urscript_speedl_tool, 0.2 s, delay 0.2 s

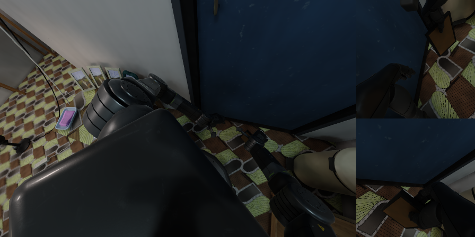R 330 860 171, 0 100 0, 81 0 59, 7, tips 15 36 124, 22 59 125, 4 58 125, -12 56 121, -28 56 109. L 103 821 262, -6 100 -2, -93 -7 -36, 96, tips 15 12 123, 21 -106 124, 4 -106 125, -12 -107 122, -28 -104 102. Base. Head 55 60. Camera 1184, -18 91 37, 98 19 0

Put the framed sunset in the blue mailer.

speedl(in_tool([-0.001, -0.002, -0.004, 0.00, 0.00, 0.00]), a=5) # right
rq_move(255) # right
set_thumb([0.000, 0.000, 0.000]) # right
set_index([0.000, 0.000, 0.000]) # right
set_middle([0.000, 0.000, 0.000]) # right
set_ring([0.000, 0.000, 0.000]) # right
set_little([0.000, 0.000, 0.000]) # right
speedl(in_tool([0.002, 0.003, -0.004, 0.00, 0.00, 0.00]), a=5) # left
rq_move(0) # left
set_thumb([0.000, 0.000, 0.000]) # left
set_index([0.000, 0.000, 0.000]) # left
set_middle([0.000, 0.000, 0.000]) # left
set_ring([0.000, 0.000, 0.000]) # left
set_little([0.000, 0.000, 0.000]) # left
set_base([-0.151, -0.073, -0.06])
set_head([0.00, 0.00])
